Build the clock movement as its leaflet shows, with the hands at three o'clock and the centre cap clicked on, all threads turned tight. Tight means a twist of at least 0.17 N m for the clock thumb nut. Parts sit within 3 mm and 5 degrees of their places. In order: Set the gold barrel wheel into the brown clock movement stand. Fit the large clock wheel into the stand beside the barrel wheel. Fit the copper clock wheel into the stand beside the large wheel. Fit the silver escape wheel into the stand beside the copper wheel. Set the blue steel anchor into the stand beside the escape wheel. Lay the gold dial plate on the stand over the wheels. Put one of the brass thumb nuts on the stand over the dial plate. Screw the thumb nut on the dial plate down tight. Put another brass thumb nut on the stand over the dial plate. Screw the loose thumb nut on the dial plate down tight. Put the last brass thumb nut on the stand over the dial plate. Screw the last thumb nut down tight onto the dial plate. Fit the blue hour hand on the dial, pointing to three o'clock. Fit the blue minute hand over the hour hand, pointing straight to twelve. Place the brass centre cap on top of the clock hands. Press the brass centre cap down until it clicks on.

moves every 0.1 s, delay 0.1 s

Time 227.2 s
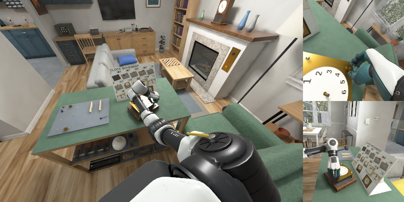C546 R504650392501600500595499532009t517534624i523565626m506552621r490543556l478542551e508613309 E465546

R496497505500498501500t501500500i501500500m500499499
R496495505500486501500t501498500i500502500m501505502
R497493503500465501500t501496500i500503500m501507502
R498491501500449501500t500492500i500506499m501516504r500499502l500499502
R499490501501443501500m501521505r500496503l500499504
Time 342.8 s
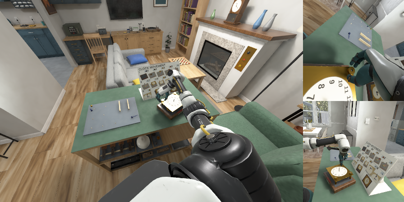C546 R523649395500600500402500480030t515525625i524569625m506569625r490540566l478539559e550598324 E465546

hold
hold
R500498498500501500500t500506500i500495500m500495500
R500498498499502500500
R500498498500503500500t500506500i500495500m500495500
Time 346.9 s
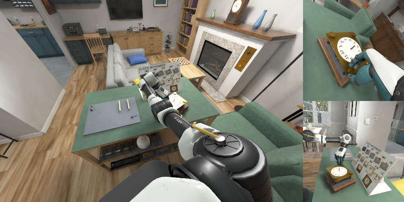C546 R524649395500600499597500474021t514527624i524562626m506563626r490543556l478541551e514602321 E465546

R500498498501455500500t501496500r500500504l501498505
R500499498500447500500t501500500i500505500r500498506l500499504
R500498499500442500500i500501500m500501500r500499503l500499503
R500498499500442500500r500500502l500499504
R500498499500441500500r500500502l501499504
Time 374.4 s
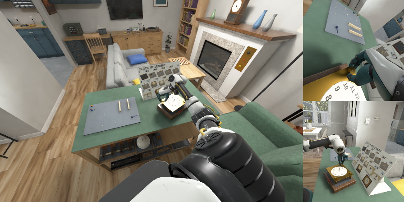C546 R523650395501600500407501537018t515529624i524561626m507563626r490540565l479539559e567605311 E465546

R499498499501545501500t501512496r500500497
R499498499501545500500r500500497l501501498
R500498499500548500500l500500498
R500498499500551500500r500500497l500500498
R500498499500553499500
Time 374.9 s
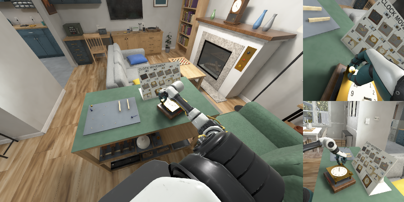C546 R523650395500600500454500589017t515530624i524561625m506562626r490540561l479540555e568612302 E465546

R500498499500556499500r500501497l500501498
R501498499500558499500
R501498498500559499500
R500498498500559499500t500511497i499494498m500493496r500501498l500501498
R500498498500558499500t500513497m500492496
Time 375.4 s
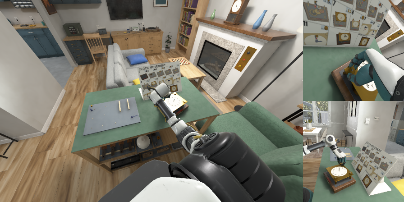C546 R524650396499600500549501587017t516529624i524561625m506561626r490541558l478541553e541622301 E465546

R500498498500559499500i498493498r500501499
R500498498500558499500i498494498r500502499
R500497498500555499500t500509498i499496499m500494498
R500497497500546500500t500511497m500493497
R500498498500539500500t500512497i499495498m500492497
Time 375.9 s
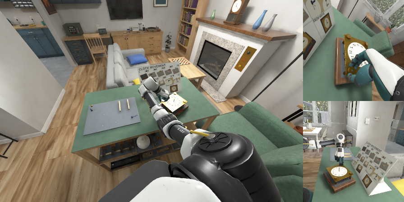C546 R524650395500600500600500497017t515529624i524561625m506561626r490543556l478541551e516606319 E465546

R500498498500533500500t500514496i499494498m500491496
R500497497500520500500t501514496
hold
Rm499491496
hold
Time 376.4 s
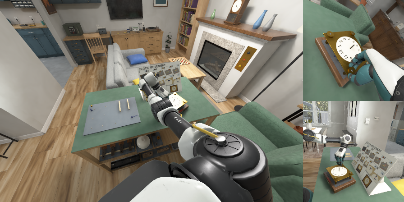C546 R524650395500600500592500460017t514529624i524560625m507561626r490543556l478541551e512596325 E465546

Rt501512497i498495499
R499498498500499500500t500506499i499498500m500496499
R499498499500498500500t500499500i500501500m501501500
R499498499500488500500t500497500i501502500m501503500
R500498499500474500500t500495500i500504500m500504500
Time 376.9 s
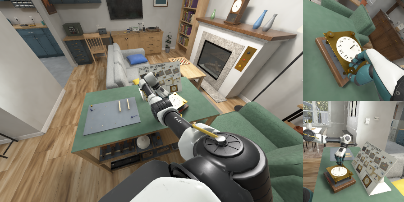C546 R524650395500600500593500463020t514528624i524562626m507563626r490543556l478541551e512597324 E465546

R500498498500466500500t500494500i500507499m500507499r500499502l500499502
R500498499500459500500t500498500i499506499m499507499r500498506l501498505
R500498499500452500500m500504500r500498504l500499504
R500499498500446500500t501502500m499500500r500497504
R500498498501443500500m500499500r500498504l500500502
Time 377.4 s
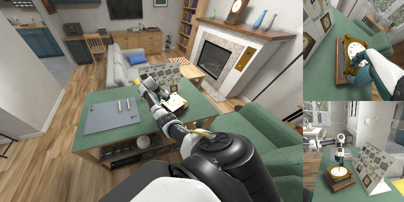C546 R524650396500600499595500531031t514524624i524569625m507570625r490541560l478540555e524616309 E465546

R500498498501442500500m500499500
R500498499500442500500l500500502
R499498499500442500500r500500502l500500502
R499498499500441501500r500501501
R499498498500441501500r500501502l501499502
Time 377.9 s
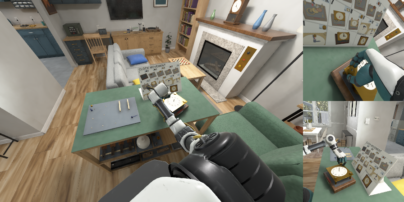C546 R524650396501600500533500594030t515525624i524569625m506569626r490539564l478540557e545622300 E465546

R499498499500444501500
R499498499500447501500
R499498499499452501500
R500498500499455501500
R500498500499456501500
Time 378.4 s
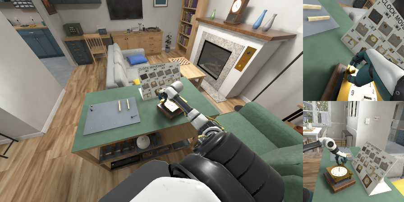C546 R523650395502600500435501576030t515525624i524569625m506569626r491540566l479539559e570608305 E465546

R500498500499456501500
R500497500499456501500
R500497500499455501500
R500497499500455501500
R498498498500461501500
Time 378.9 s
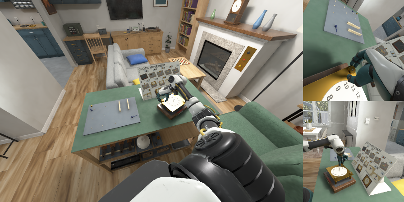C546 R524650395501600500400501508030t515525624i524569625m506569626r491540566l479539559e556601320 E465546

R498498497500477500500
hold
hold
R501497498500500500500
hold
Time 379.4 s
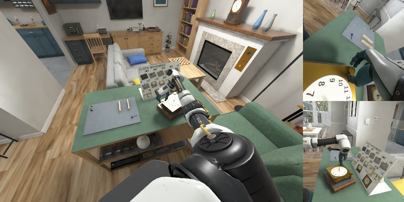C546 R523650395500600500402500480030t515525624i524569625m506569626r491540566l479539559e550598324 E465546

Rt500505500i500497501m500494500
hold
R499498498i500496500m500494500
Rt500499500i500494500m500494500
Ri500494500m500494500
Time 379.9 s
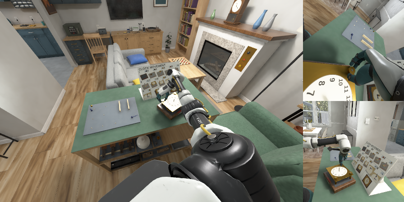C546 R523650395500600500402500480022t515528625i524566625m506564626r491540566l479539559e549598324 E465546

Ri500495500m500499499
Ri500494500
Rt500503499i500498499m500496498
Rt501517495i498492497m499489496r500500498l500500499
Rt502527491i497488495m499485494r500500497l500500497
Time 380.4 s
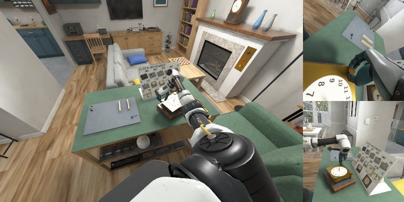C546 R523650395500600500402500480019t515527624i524561626m507561625r491540566l479539559e549598324 E465546

Rt502527491i497487495m499485494l501500497
Rt502525491i498487495m499486494r500500497
R500498498500501500500r500500497l501501497
hold
R500498498500505500500r499500497
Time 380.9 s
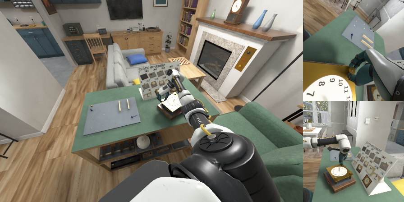C546 R523650395500600500402500480016t515529624i524560625m505560625r491540562l479539555e550598324 E465546

R500498499500516499500r499500497l500500498
R500498499500527499500
R500498498500536500500t502525491i497486495r500501497l500500498
R501498498501540501500t503528489i497484494m500485493l500501498
R500498499501542500500t503531487i497483493m500483492
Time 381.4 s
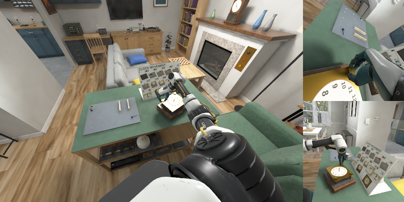C546 R523650395501600500401501513016t515530624i524560625m505560625r490540558l479540553e560602317 E465546

R500498499500539500500t504533485i497481492m500482491r500501499l500501499
R499498499500526501500r500502499l500501499
Rm501482491
hold
Rt502525490i497485494m501486493r499501499
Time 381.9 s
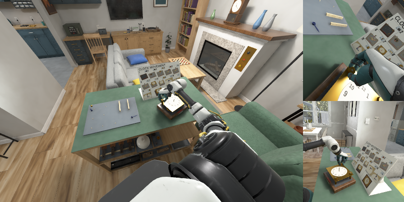C546 R523650396499600500421500561015t515530624i524560625m505560626r490542556l478542551e570606307 E465546

hold
R499498497500507499500t502525491i497486495m499487494
R500498498500519499500t502524492
R500498498500530500500
R500498498500538500500t504527490i496485494m500485493
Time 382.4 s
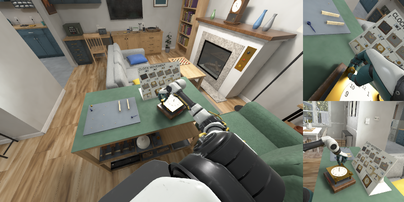C546 R523650395500600500432500573015t514529624i525559625m506560626r490543555l478542550e570609304 E465546

R500498498501533500500t505531487i496484493m499483492
Rt506534485i496482492m499481490
R500498498500505499500i496482492
Rt506529488i496484493m501483491
Rt506531487i495483493m501482491
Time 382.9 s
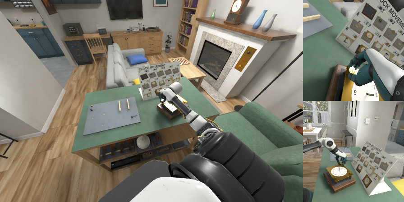C546 R523650395500600500461500592014t513530624i525559625m504560626r490543555l478542550e566613301 E465546

R500498499500502500500t507533486i495482492m500481491
R500498498500509500500
R500498498500518500500t506530488i496484493m500484492
R500498499500526500500t504525491i498485494m503487494
R500498499500527500500t504528489i497482493m503486493
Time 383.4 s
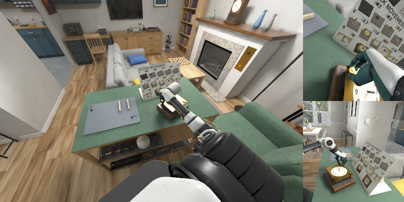C546 R523650396500600500477500597015t515530624i523560625m504559625r490543555l478542550e561617300 E465546

R499498498500518499500t504532487i497481492m500483492
R499498498500508499500t505533485i496480491m500482491
hold
Rm502482490
hold
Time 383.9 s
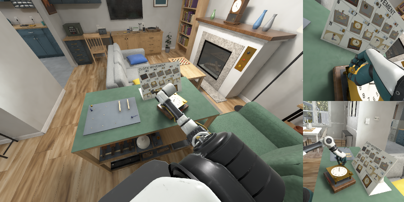C546 R523650396500600500499500600015t514530624i523560625m503559626r490543555l478542550e556619299 E465546

R500498499500505500500
R500498498500514500500
R499498498500523500500t505534485m499483491
R499498498500529500500
R499498498500524500500
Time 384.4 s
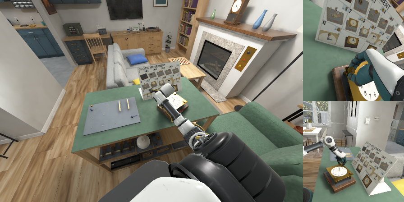C546 R523650396500600500515500599016t513530624i523560625m507560626r490543555l478542550e551621299 E465546

hold
Rt511533485i497482492m496480490
R501498498500501500500t513533485
hold
hold
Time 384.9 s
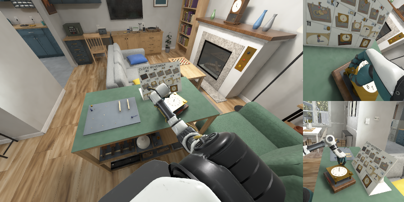C546 R523650396500600500536500593015t510530623i523559625m506561626r490543555l478542550e545622300 E465546

R501498498499513500500
R501498498499523500500
R500498498500520499500t511534485i497481491
hold
hold
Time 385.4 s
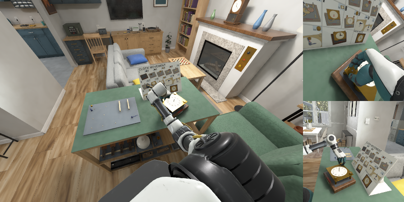C546 R524650396500600500555500583015t511530623i524559625m505561626r490543555l478542550e538622301 E465546

hold
R500497498500506500500t513534485i496480492
R500497498500510500500
R500498499500508500500
Rt513533485i493479490
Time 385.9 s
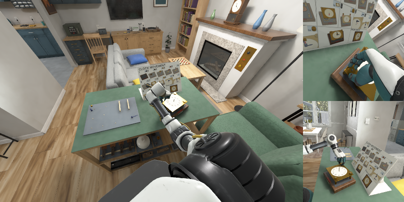C546 R524650395500600500562500578013t512531623i527559625m505559625r490543555l478542550e535622302 E465546

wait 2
R499497499t514534485i492479490
Rt511526491i493483492m500487494
R499498499t504509498i497495498m500495498
Rt500499500i500501500m500501500
Rt500497500i501503500m500503500
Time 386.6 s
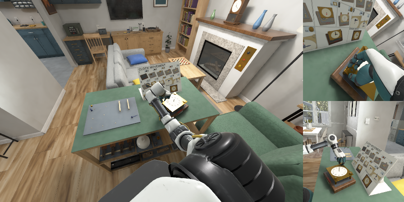C546 R524650396500600500563500578015t511529624i527559625m505560625r490543555l478542550e535622303 E465546

Rt501496500i501505500m500505500
Rt503494500i499509500m501508499r500498504l501498502
Rt503497500i498508500m501508499r500499503l501498505
Rt502500501i497504501m501504500r500498507
Ri497501500m501500500r500499504l500499506
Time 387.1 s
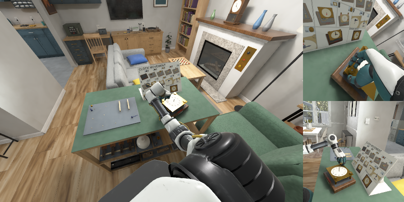C546 R524650396500600500563500578030t514524624i527568625m506569625r490541559l479540553e535622303 E465546

Rt501502500
Rt501501500m500499500r500500502l500500504
Rr500500502
hold
Rr500500502
Rr500500502
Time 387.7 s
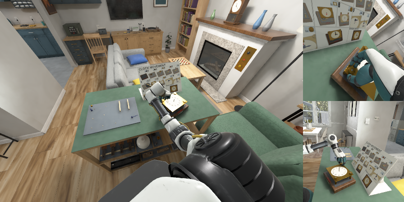C546 R524650396500600500563500578028t515526624i524568625m506568625r490540564l478539560e535622303 E465546

hold
hold
hold
hold
R500498500
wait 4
R500491498t500502500i500501500
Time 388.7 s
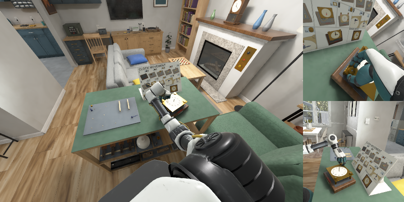C546 R524650396500600500563500578028t515526624i524568625m506568625r490540566l478539560e535622303 E465546

R499482498t501506499i499499500m500498500r500500499l501500499
R497473499500495500500t500501500i500499500m500499500r500500501l501500500
R495470499500489500500t500504499i500499500m500498500r501500500
R490477500500475500500t500498500i500499500m500500501r500500501
R485489500500462500500m500500501
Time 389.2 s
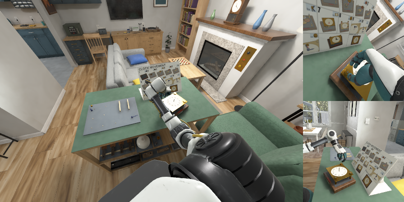C546 R522639396500600500549500587022t515530624i524567625m506566625r490540566l479539560e538620305 E465546

R481498500500453500500m500501500
R479500500500449501500m500500499
R478501501500446501500
R477501501500446501500
R477501501500447501500
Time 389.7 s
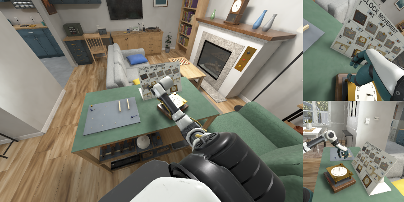C546 R511640397501600500463501593025t515527624i524567625m506567625r490540566l479539560e552616306 E465546

R478501501500448501500
R479501501500448501500
R480500501500451501500
R483499500500462501500
R488499499500474501500
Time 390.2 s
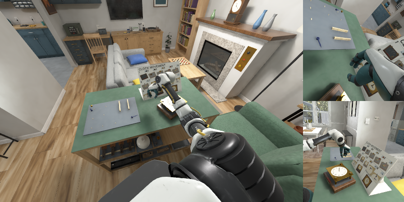C546 R501641398501600500406501535025t515527624i524567625m506567625r490540566l479539560e546608317 E465546

R494499498500486501500
hold
hold
hold
hold
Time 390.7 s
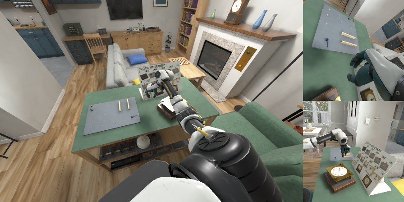C546 R500641398500600500403500523025t515527624i524567625m506567625r490540566l479539560e544606319 E465546

B501501503
R499498499 B506503512
B514506526
B522510540
B529514552
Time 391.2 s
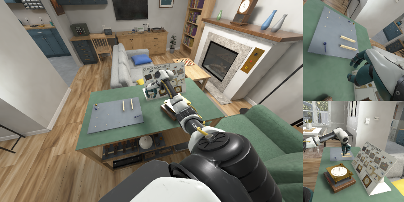C546 R499640399499600500403499523025t515527624i524567625m506567625r490540566l479539560e541606321 E465546

B534517562
B537518569
B539520574
B539520574
B538520572
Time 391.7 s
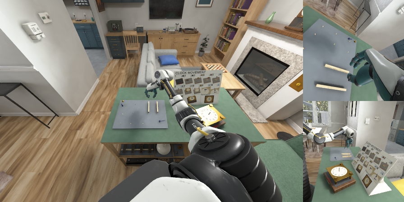C546 R500641398500600500403500523025t515527624i524567625m506567625r490540566l479539560e543606319 E465546

B535518566
B531515558
B525512548
B518508534
B510505518
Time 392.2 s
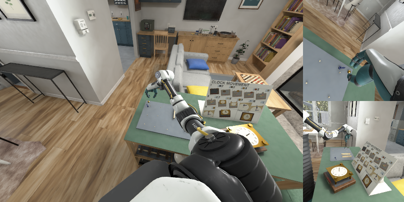C546 R501641397500600500403500523025t515527624i524567625m506567625r490540566l479539560e546606318 E465546

hold
hold
hold
hold
hold
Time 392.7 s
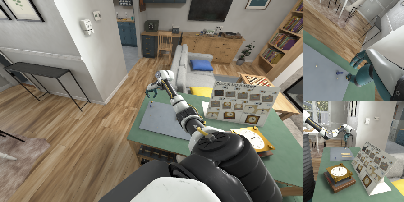C546 R500641398500600500403500523025t515527624i524567625m506567625r490540566l479539560e543606320 E465546

hold
hold
hold
hold
R500502498t500504500i500497500m500496500
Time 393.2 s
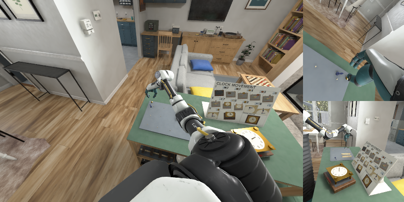C546 R500641398500600500403500523025t515527624i524567625m506567625r490540566l479539560e544606319 E465546

R499506497
R498514496i500496500
R499520496t500506499m500498500r500500499l500500499
R499525495t499500500r500500499l500499500
R499526494t500506498i500498499m500497499l500500499
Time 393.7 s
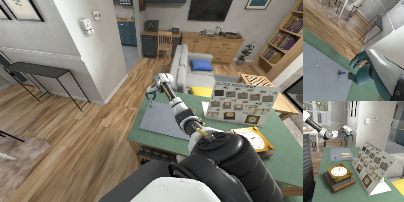C546 R500649397500600500403500523014t515533624i524562625m506562625r490540566l479539559e543608317 E465546

R499527495t500498500i500501500m501500500r500500501l500500501
R499527496t500498501i500501501m500501501
R499528497i500501501
R500527497
R500520498
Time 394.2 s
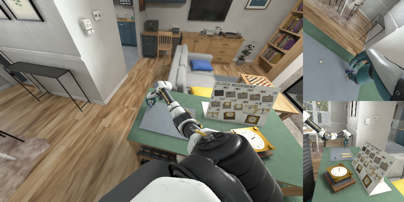C546 R499664396500600500403500523017t515531624i524563625m506563626r490540566l479539560e540611315 E465546

R499512498l500500499
R499504499
R500500499
hold
hold
Rt500506500i500495500m500494500
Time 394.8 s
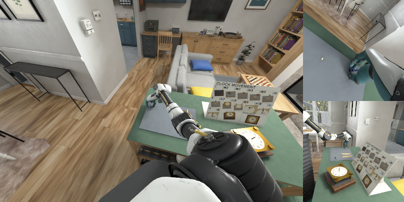C546 R499668396500600500403500523017t515531625i524563625m506563626r490540566l478539559e538611315 E465546

hold
Ri500495500m500494500
Rt500503500i500494500m500494500
Rt500500499i500494500m500499499
Ri500494500
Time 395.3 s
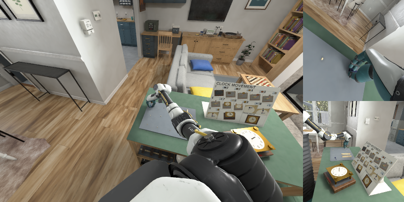C546 R499668396500600500403500523007t515534625i524556626m506557627r490540566l478539559e538611315 E465546

Rt500507498i500499499m500496498r500500499
Rt501512497i499498498m500494498r500500497l501500498
R500495498t501510498i499499499m500495499
R500488498i499497499r500500497l501500497
R504478500500502500500m500494498r500500497
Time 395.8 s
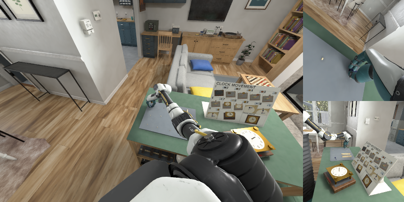C546 R499667396500600500403500523005t515536624i524556626m506557626r490540564l479539557e539611315 E465546

R512469501500506500500r500500497l500500498
R526467504500513500500i499496498r500500497l500500498
R543471508500520500500l500501498
R555475511500526500500t500509497m499494497r500501498l500501498
R561477512500529500500r500501498
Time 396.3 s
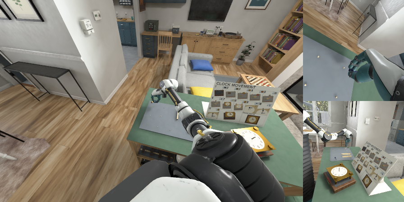C546 R516653399500600500412500548005t515536625i524555625m507557626r490540560l479540554e557609312 E465546

R562477512500530500500l500501498
R562478513500530500500r500501498
R561478513500530500500
R559478512501529500500
R549481510501524500500t500510497i499495498r499501499l500501499
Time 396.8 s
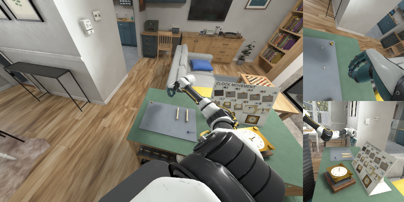C546 R547643406500600500449500586005t515536624i524556625m506556626r490542557l478541552e581594308 E465546

R535486507500518500500
R519492503500510500500r500501499
R507496501500504500500
hold
hold
